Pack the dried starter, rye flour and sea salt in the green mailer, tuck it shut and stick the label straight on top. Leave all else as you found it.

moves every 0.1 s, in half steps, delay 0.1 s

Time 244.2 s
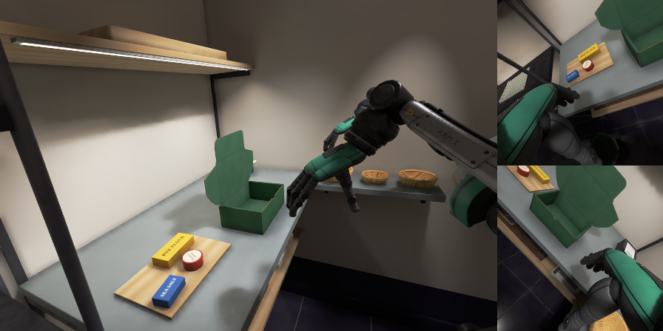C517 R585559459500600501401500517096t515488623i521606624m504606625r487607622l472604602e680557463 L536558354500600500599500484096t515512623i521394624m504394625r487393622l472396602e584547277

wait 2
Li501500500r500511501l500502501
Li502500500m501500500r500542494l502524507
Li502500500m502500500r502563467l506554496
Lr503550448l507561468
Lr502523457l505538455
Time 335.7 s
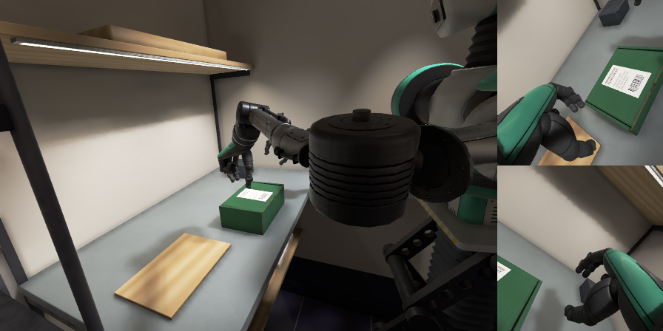C517 R522565480447582524426442534056t515511625i524582625m507583625r490541566l479539560e646564480 L491561407500600500558500419056t515489624i524418625m507418625r490460566l478461559e529521306

hold
hold
hold
hold
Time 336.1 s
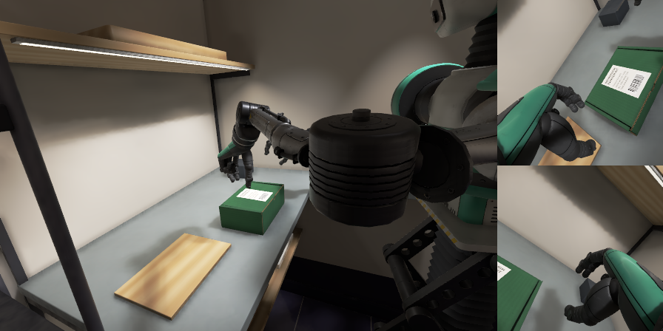C517 R523565480447582524426442534056t515511625i524582625m507583625r490541566l479539560e646564480 L491561407500600500558500419056t515489624i524418625m507418625r490460566l478461559e529521306

done
